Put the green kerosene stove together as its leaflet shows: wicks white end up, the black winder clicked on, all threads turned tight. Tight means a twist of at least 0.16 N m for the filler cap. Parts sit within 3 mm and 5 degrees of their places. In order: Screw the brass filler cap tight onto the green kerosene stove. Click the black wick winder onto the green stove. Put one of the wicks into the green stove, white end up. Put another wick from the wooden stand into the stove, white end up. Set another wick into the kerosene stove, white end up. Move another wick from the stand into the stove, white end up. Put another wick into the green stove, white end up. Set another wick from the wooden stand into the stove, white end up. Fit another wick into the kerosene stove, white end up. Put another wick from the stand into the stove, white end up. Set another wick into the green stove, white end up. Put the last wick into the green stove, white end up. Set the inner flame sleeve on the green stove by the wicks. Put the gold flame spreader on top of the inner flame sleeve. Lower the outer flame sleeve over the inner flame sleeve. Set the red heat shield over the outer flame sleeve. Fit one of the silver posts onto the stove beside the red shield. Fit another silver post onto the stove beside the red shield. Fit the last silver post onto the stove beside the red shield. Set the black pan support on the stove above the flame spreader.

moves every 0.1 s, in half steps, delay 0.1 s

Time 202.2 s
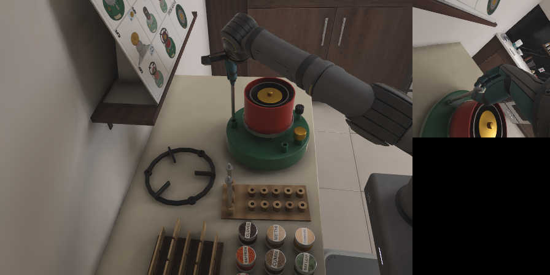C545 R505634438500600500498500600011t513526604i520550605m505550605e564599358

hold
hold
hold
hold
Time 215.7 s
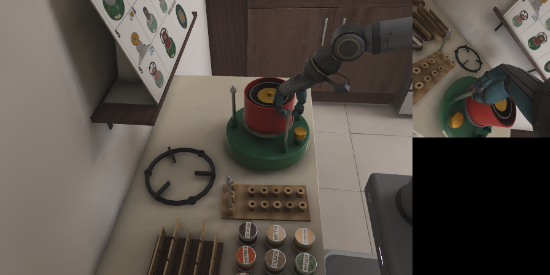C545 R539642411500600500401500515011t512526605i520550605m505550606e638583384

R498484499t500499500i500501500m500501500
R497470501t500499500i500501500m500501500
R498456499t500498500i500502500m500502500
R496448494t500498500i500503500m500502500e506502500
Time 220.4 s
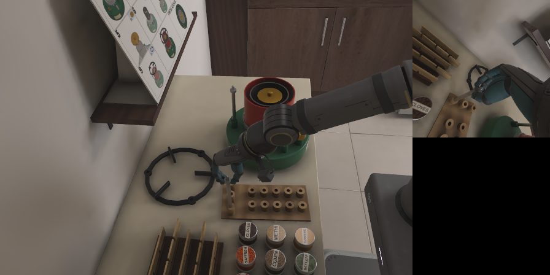C545 R499656371500600500405500532011t513528604i520551605m505551605e595578352

R502498501
hold
hold
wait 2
R499484502
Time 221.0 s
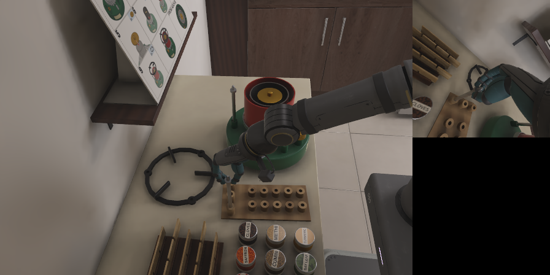C545 R499656371500600500405500532011t513528604i520551605m505551605e595578352

R499468502
R499442502
R499422502
R498396510500496500500
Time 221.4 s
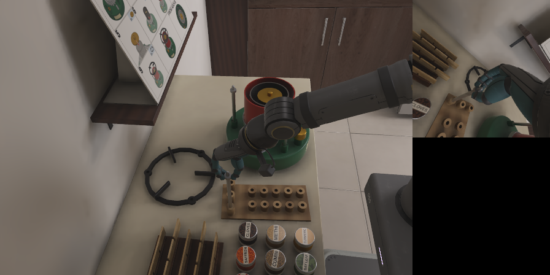C545 R499651371500600500405500532011t513528604i520551605m505551605e597577353

R497376525500490500500
R499364549500486500500
R502362571500482500500
R510372595500480500500
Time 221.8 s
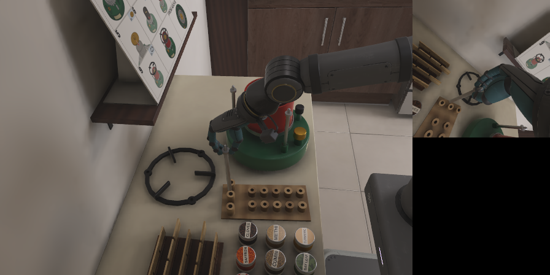C545 R499631376500600500404500527011t513528604i520551605m505551605e601576357

R516384612500478500500
R531400626500478500500
R543414633500476500500
R559428636500476500500
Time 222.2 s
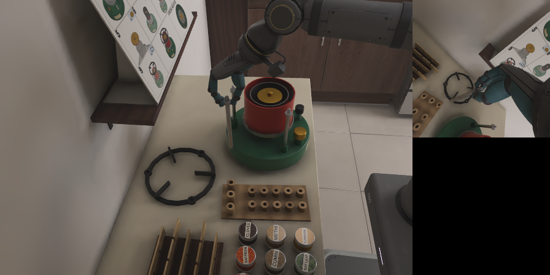C545 R502612394500600500401500516011t513528604i520551605m505551605e599576360

R570438636500474500500
R582448632500474500500
R591458629500474500500
R602468624500474500500
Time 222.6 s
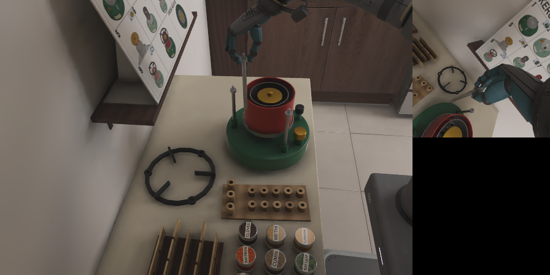C545 R513601416500600499400500501011t513528604i520551605m505551605e594578366

R607478620501474498500
R608490614501476498500
R607504605500476500500
R595524594500478500500e499530572
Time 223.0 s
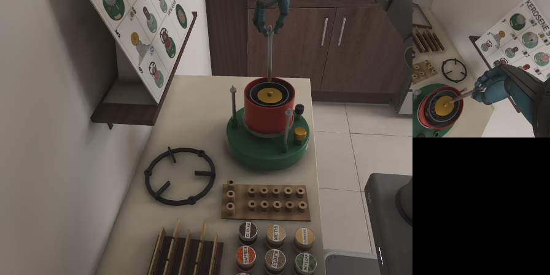C545 R531598436500600500401500486011t513528604i520551605m505551605e590582378

R585542582500480500500e501528560
R563568566501482498500
R545586551501484498500
R526602535500484500500
